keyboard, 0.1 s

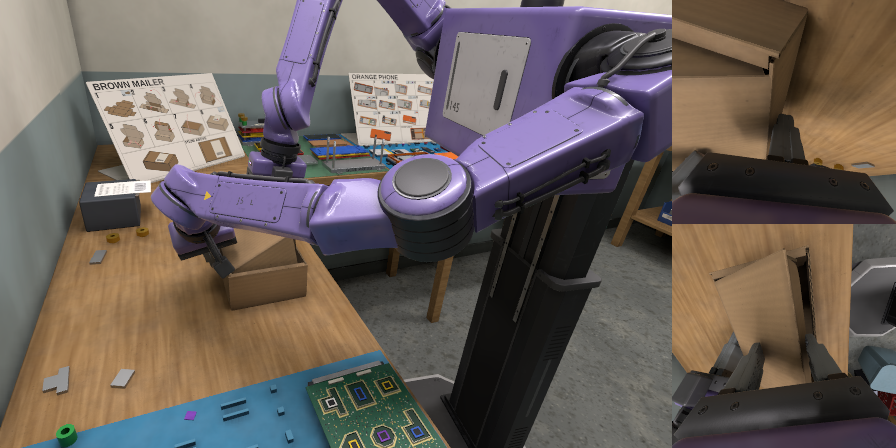R -106 343 679, -15 99 -6, 92 16 37, 59. L -201 407 636, -3 83 56, -91 21 -36, 0. Base. Camera 455, 3 45 89, 100 -6 0

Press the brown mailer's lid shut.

R> x3
